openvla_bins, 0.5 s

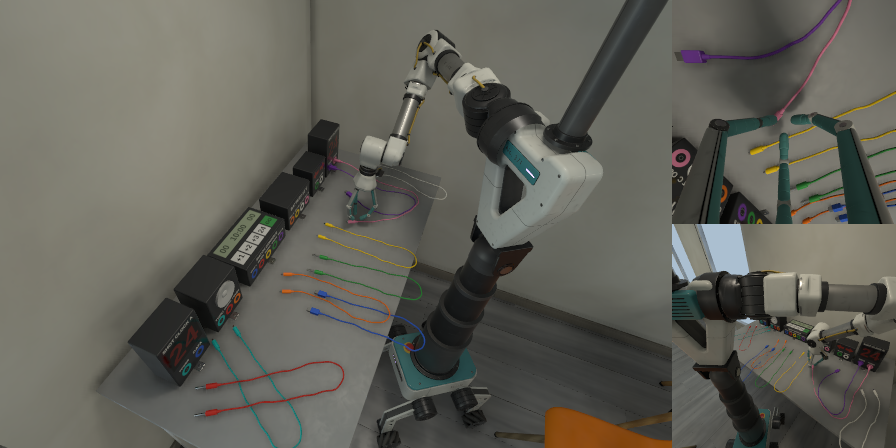R 79 -32 1381, -14 73 67, 22 68 -70, 24, tips 0 -19 199, 16 9 199, -16 9 199. Base. Camera 1029, 4 -68 -73

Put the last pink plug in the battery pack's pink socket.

128 142 146 134 131 124 36 128 128 128 128 128 128 128 128 128 128 128 128
